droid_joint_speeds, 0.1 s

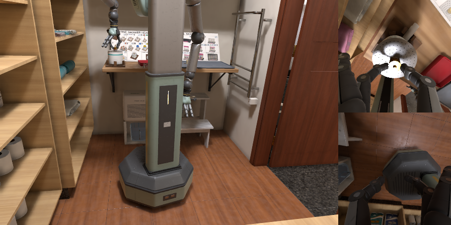R joints 19 27 -121 48 -2 -12 -62, 145 -284 534, -1 7 -100, -100 0 1, 44, tips 0 -31 145, 23 102 129, 0 30 147, -23 102 129. L joints 97 26 -121 88 -62 7 -97, 559 165 1014, -1 0 -100, 34 -94 0, 24, tips 0 21 145, 23 -97 134, 0 -20 147, -23 -97 134. Torso joints 915. Base. Camera -1397 536 1220, 85 -38 -37, -39 -92 4

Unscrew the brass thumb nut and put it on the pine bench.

[0.00, 0.00, 0.00, 0.00, 0.00, 0.00, 0.00, 0.65, 0.000, 0.000, 0.000, 0.000, 0.000, 0.000, 0.000, 0.000, 0.000, 0.000, 0.000, 0.000, -0.23, 0.11, 0.38, -0.06, -0.27, -0.19, 1.89, 0.93, 0.000, 0.000, 0.000, 0.000, 0.024, 0.015, 0.000, 0.000, 0.000, 0.000, 0.021, 0.014, 0.000, 0.000, 0.000, 0.00]
